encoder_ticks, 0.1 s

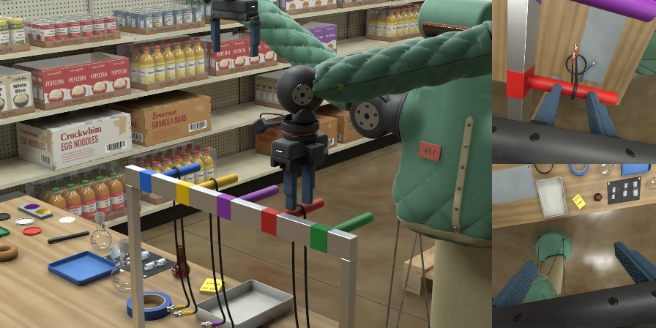R joints 0 119 35 116 -48 103 -139, 493 -417 1436, 0 0 -100, 0 -100 0, 110. L joints 128 19 -124 84 128 -78 135, 845 31 1242, 0 0 -100, -100 8 0, 36. Torso joints 680. Camera 2023 867 1752, -74 -61 -29, -63 78 0
2046,3399,2447,3373,1502,3224,467,110,3507,2267,640,3003,3506,1160,3588,36,680

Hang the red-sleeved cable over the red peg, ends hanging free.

2046,3399,2447,3374,1502,3224,467,110,3511,2266,645,2997,3510,1150,3586,36,680
